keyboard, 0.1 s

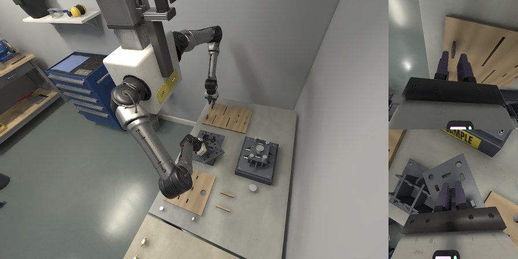R -20 914 591, 68 73 14, 25 -5 -97, 12. L 17 960 1069, 0 100 0, 92 0 -40, 22. Base. Camera 1022, -10 76 64, 99 13 0

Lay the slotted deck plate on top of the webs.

R> a3 r4 w12 q4 z18
